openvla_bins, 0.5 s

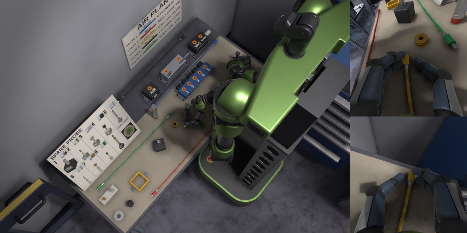R 393 -331 2085, 55 -46 69, 83 28 -48, 19, tips 0 -18 145, 12 15 146, -12 22 147. L 67 24 1960, -57 78 26, -55 -60 59, 19, tips 0 18 145, 12 -14 146, -12 -21 147. Base. Camera 1862, -2 -35 -94

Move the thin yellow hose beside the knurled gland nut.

122 118 109 128 127 126 53 128 126 128 128 128 128 128 127 128 123 117 110 128 129 131 51 128 129 128 128 127 128 128 128 128 128 128 128
